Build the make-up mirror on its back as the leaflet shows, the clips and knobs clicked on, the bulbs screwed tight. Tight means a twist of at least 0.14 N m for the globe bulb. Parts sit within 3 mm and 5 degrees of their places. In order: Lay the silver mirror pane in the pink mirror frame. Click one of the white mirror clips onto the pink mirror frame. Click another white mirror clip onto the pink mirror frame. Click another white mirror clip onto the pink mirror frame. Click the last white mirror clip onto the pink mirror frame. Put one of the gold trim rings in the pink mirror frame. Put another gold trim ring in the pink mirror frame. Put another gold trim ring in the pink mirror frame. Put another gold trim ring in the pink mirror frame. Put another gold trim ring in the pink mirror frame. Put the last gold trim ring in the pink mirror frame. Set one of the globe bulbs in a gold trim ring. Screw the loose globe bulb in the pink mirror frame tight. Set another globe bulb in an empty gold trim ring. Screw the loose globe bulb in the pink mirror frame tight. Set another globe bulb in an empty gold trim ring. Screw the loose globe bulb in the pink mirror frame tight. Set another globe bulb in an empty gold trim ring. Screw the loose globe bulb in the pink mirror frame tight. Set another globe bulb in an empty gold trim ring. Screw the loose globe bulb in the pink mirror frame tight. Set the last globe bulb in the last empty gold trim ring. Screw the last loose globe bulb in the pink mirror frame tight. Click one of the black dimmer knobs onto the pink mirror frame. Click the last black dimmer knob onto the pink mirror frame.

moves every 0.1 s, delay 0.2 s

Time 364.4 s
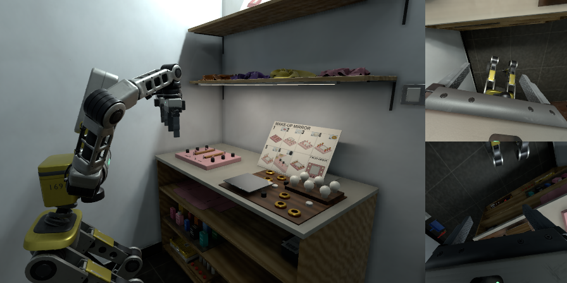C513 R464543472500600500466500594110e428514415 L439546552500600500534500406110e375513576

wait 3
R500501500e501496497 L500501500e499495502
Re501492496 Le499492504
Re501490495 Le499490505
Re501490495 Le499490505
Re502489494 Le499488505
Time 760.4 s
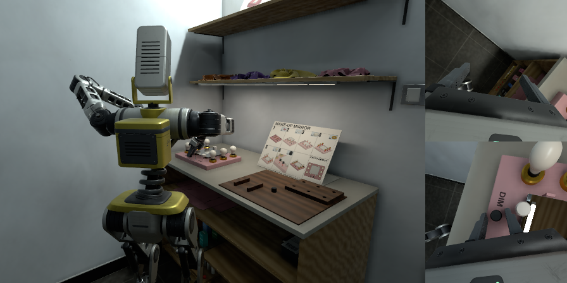C513 R460611635453585522542500591038e516551558 L381583589470594516546500589110e342498548

R517469484
R526471475
R534478467
R538484463
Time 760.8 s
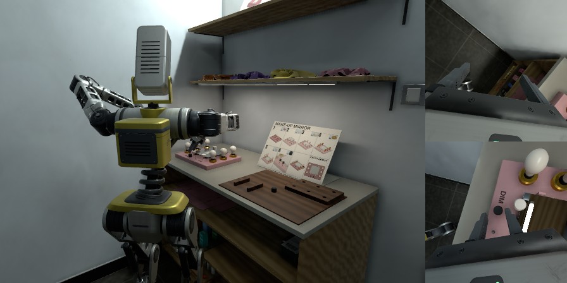C513 R463601631453585523542499591038e524544556 L381583589470594516546500589110e342498548

R539488462499499500504
R540492462
R540494462
R540497461
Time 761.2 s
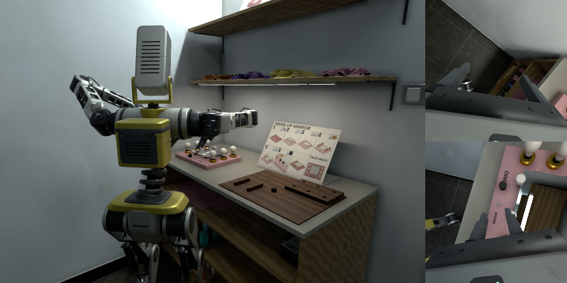C513 R479594616453585522542499591042e545539544 L381583589470594516546500589110e342498548

R540498461
R540500461
R539501461e523497453
R539502460
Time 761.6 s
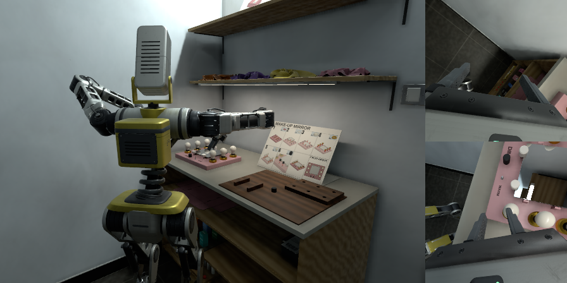C513 R497591600453585522542500591042e560538526 L381583589470594516546500589110e342498548

R539502460
R538502459
R537502460
R536503459
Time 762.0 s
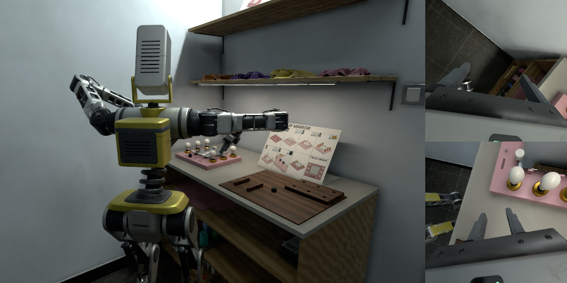C513 R514592583453585522542500591042e569538505 L381583589470594516546500589110e342498548

R536504458
R535504458
R535504458e494500453
R534505457e491501455
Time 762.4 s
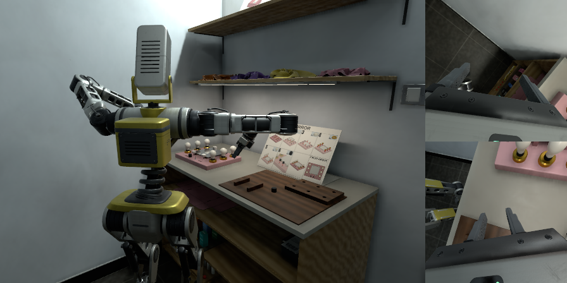C513 R530593565453585522542500591042e571537483 L381583589470594516546500589110e342498548

R533506456e488500458
R533507456e487498462
R533508456e486499467
R532510457e485499469
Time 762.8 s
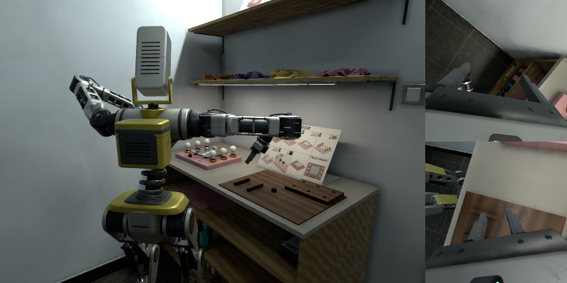C513 R545595546453585522542500591042e567537463 L381583589470594516546500589110e342499548

R531512457e486500474
R530516458
R528520462500500500500
R520523472
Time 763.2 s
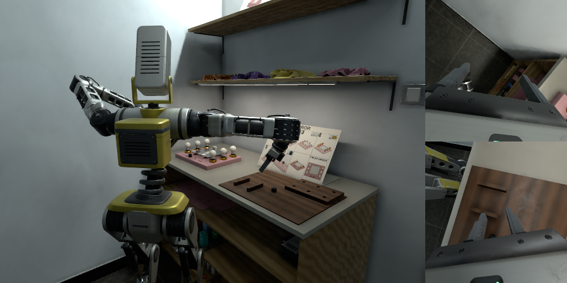C513 R560600527452585522542500591042e561536449 L381583589470594516546500589110e342498548

R512522483
R505516493
R502509499
hold
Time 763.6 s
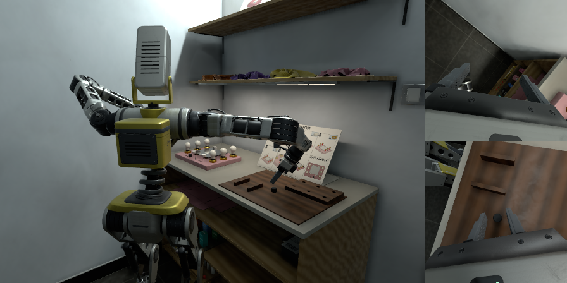C513 R569609514452585522542500591042e558537446 L381583589470594516546500589110e342498548

R500501500
hold
hold
R500503500500500500491
R500507500
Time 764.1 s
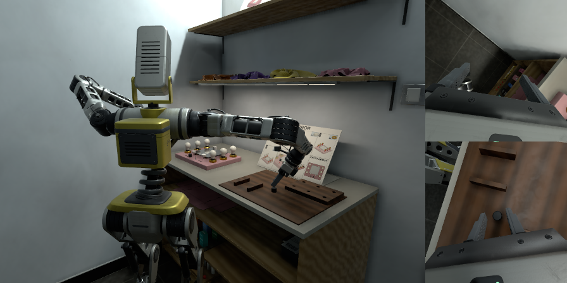C513 R569611514452585522542500591042e559537446 L381583589470594516546500589110e342498548

R499511501
R499514501
R499513500
R500509500
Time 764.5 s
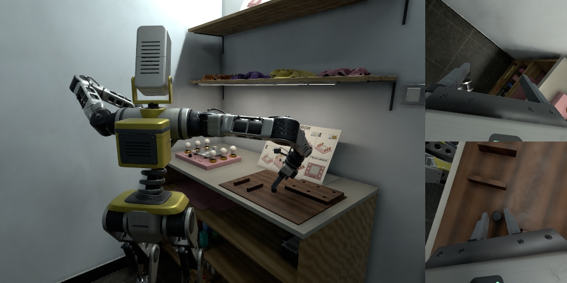C513 R569615514452585522542500591033e559537447 L381583589470594516546500589110e342498548

Re499504499
hold
R500500500
R500500500500500500467
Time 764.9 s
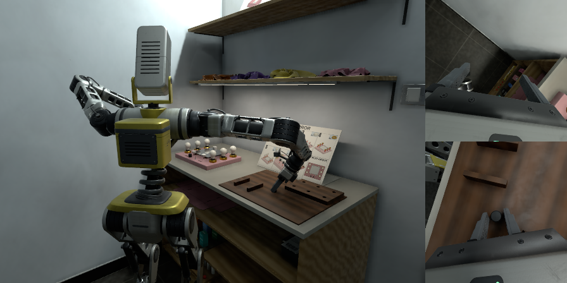C513 R569618514452585522542500591033e560538448 L381583589470594516546500589110e342498548

hold
hold
hold
hold
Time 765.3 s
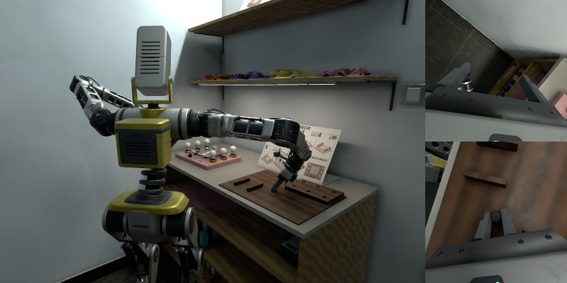C513 R569618514452585522542500591023e560539448 L381583589470594516546500589110e342498548

hold
R499494502500501500500
R498488506500502500500
R494482518499505500500
R489479531500508500500
R485479542500510500500
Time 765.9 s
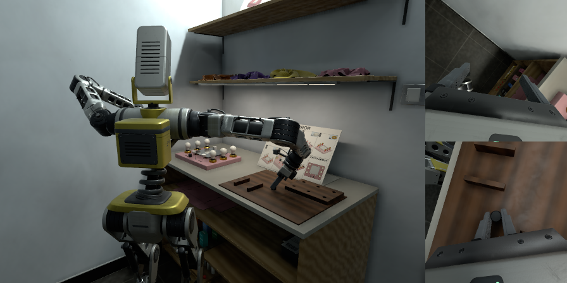C513 R568614516453585523544500590023e560538447 L381583589470594516546500589110e342498548

R483480547500512500500
R481482549500512500500e511501519
R480484549501512500500e511503522
R479485549501512500500e512502526
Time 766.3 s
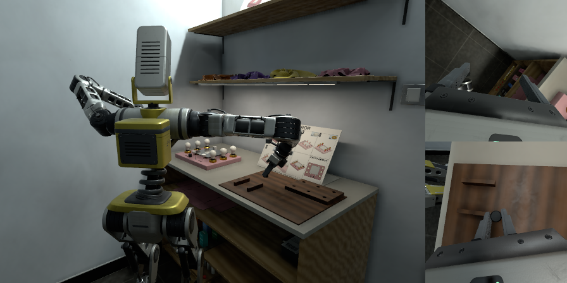C513 R561606534458586530557500582023e562536452 L381583589470594516546500589110e342498548

R477487548500511500500e512501530
R475488548500511500500
R474488547500511500500
R471489545501510500500
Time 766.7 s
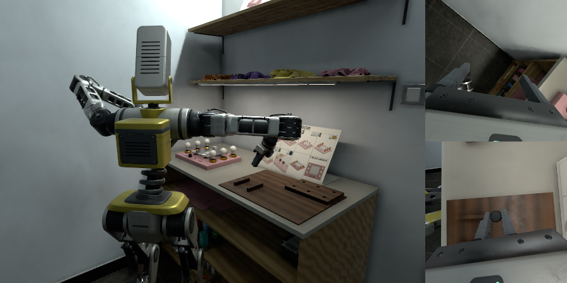C513 R552599556463586536570500571023e567537463 L381583589470594516546500589110e342498548

R469490543501510500500
R468490542500510500500
R466490541500510501500
R464490539500510501500
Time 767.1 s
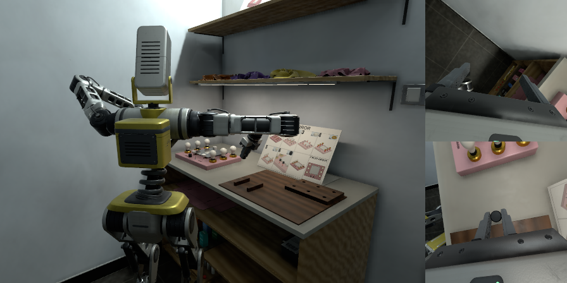C513 R538595575469585542580499560023e571537480 L381583589470594516546500589110e342498548

R463490537500510500500e496498548
R461490536500510500500e491496550
R459491534500511500500e487495550
R458492532501511500500e484495548
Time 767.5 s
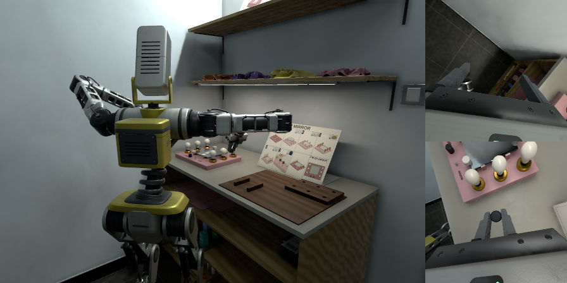C513 R522590592475585546588500548023e570538501 L381583589469594516546500589110e342498548

R457493530501511500500
R456494528500512500500
R455495528500513500500
R454498527500513500500
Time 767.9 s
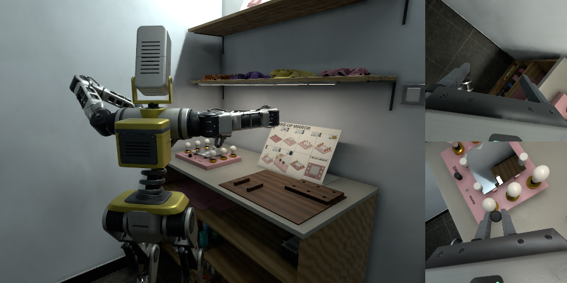C513 R503587605483585549594500533023e563536522 L381583589469594516546500589110e342498548

R454502525500514500500
R456509524501515500500e456501540
R459517522501514500500e455505535
R467529518500511501500e460514526
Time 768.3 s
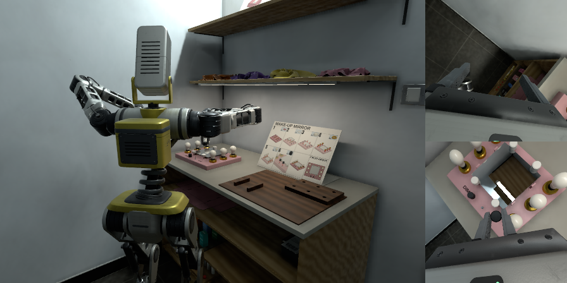C513 R483587617494586551599500513023e547535543 L381583589469594516546500589110e342498548

R477538513500509501500e469518517
R488537507e481519509
R496530502500502500500
R499519500
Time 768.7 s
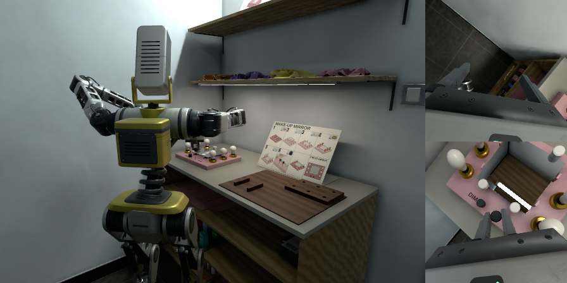C513 R470600624502585552600500497023e529540554 L381583589470594516546500589110e342498548

R500510500
hold
R500501500
hold
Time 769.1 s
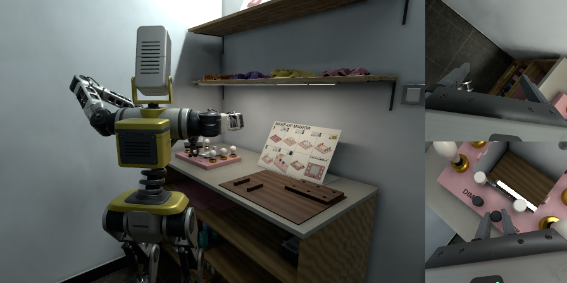C513 R470607624502585552600500496023e527545555 L381583589470594516546500589110e342498548

hold
R501502500
R501505500
R501507500
R500507500
R500508500
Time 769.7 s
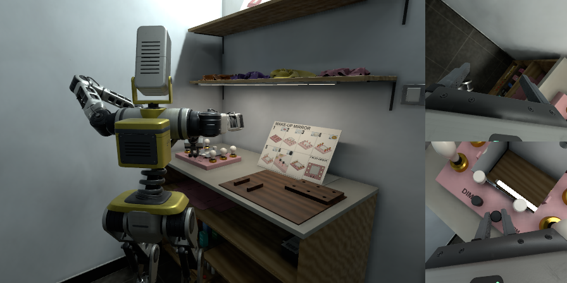C513 R470608624502585552600500496023e527546555 L381583589470594516546500589110e342498548

R500510500
R500509500
R500513500
R500516499
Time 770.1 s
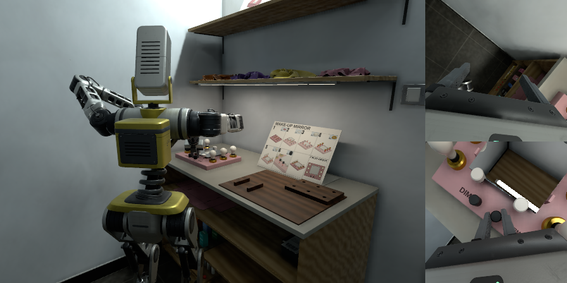C513 R470611624502585553600500496023e526547555 L381582589470594516546500589110e342498548

R500517500
hold
hold
R500512500
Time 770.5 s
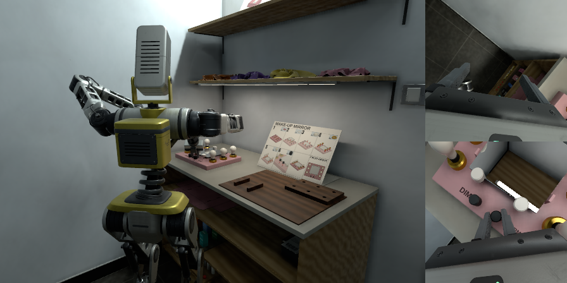C513 R470611624502584554600500496023e526548555 L381582589470594516546500589110e342498548

R500506500
R500501500
R500497500
R500496500
hold
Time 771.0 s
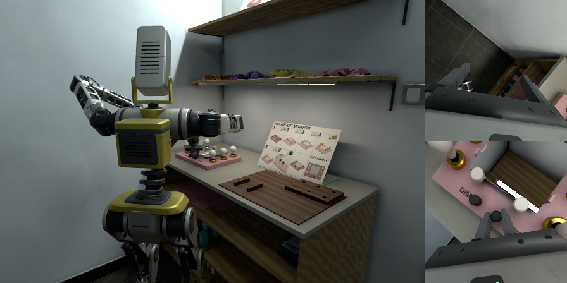C513 R470611624502585553600500496023e526547555 L381583589470594516546500589110e342499548

hold
R500498500
R500499500501500500515
R500500500
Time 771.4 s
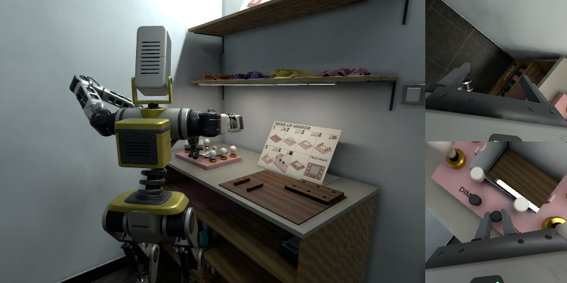C513 R470611624502586552600500496023e526547555 L381583589470594516546500589110e342498548

hold
hold
hold
hold
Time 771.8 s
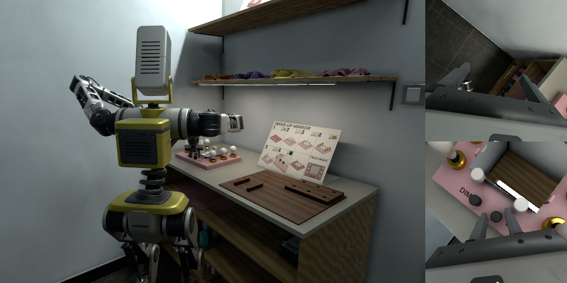C513 R470611624502585553600500496038e526547555 L381583589470594516546500589110e342498548

hold
R500494500
R500485499
R501471497
R502460493e509475498
R505454484e514471495
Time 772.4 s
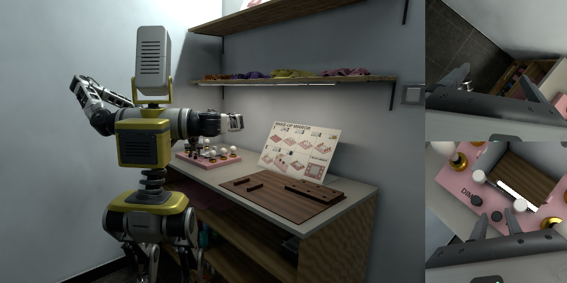C513 R470608624502585553600500496038e527546555 L381583589470594516546500589110e342498548

R507455474e519476490
R508459470e518479489
R507465471499500500540
R505475478499500500540
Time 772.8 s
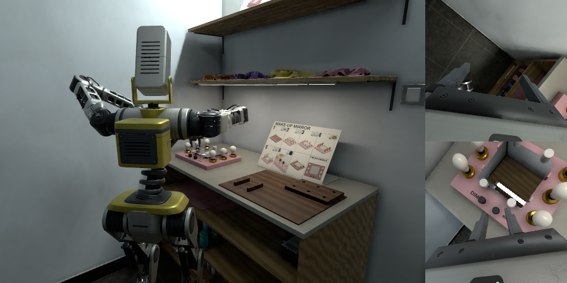C513 R472589617502585553600500496038e533535552 L381582589470594516546500589110e342498548

R503485486500500500540
R502494494500500500540
R501498498499500500532
R500500500
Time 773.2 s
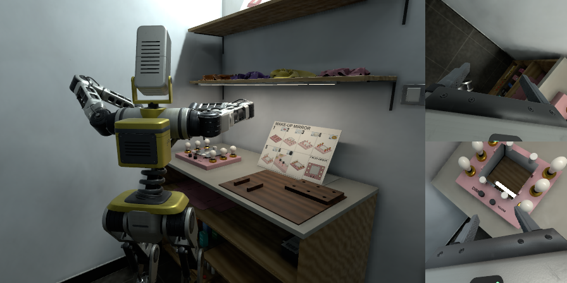C513 R474578607502585553600500497078e539529548 L381583589470594516546500589110e342498548

hold
hold
hold
hold
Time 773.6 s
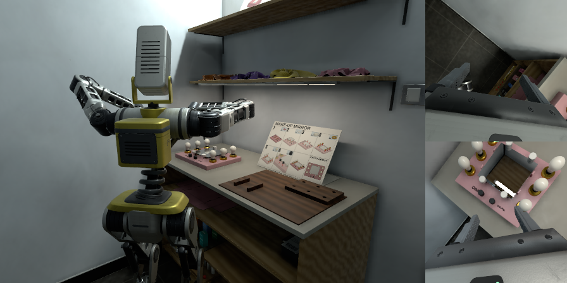C513 R475577607502585552600500497078e539529548 L381583589470594516546500589110e342498548

hold
hold
hold
hold
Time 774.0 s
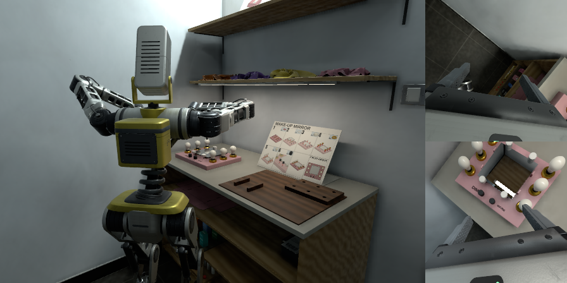C513 R474577607502585552600500497110e539529548 L381583589470594516546500589110e342498548

hold
hold
hold
hold
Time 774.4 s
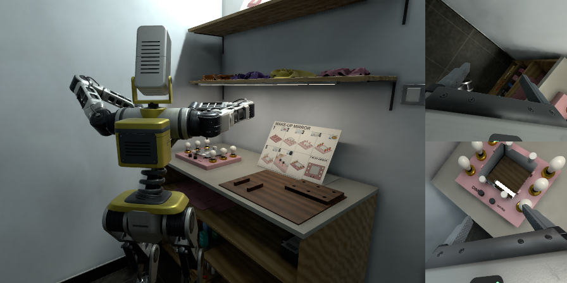C513 R474577607502585552600500497110e539529548 L381583589470594516546500589110e342498548

hold
hold
hold
hold
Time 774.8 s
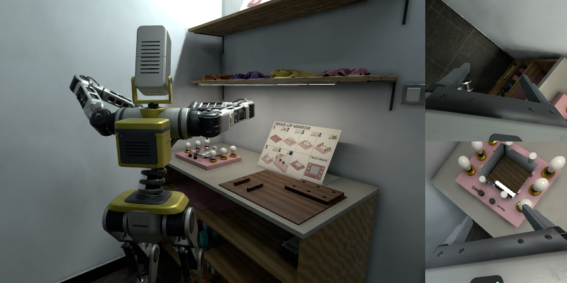C513 R474577607502585552600500497110e539529548 L381583589470594516546500589110e342498548

done
